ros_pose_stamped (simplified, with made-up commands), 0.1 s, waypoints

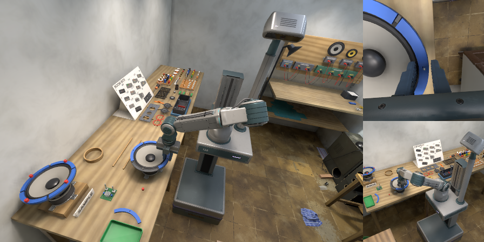R 371 -266 130, 0 0 -100, 1 100 0, 20. Base. Camera 944 -131 848, -78 -11 -62, -22 97 10
pose: {position: {x: 0.3705, y: -0.2659, z: 0.1300}, orientation: {x: 0.006, y: 1.000, z: -0.002, w: 0.002}}
gripper: {position: 0.0205}
base: {forward: 0.0000, left: 0.0000, turn_left: 0.000}

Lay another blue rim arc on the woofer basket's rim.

pose: {position: {x: 0.3765, y: -0.2696, z: 0.1400}, orientation: {x: 0.005, y: 1.000, z: 0.001, w: -0.003}}
base: {forward: 0.0009, left: 0.0000, turn_left: 0.000}
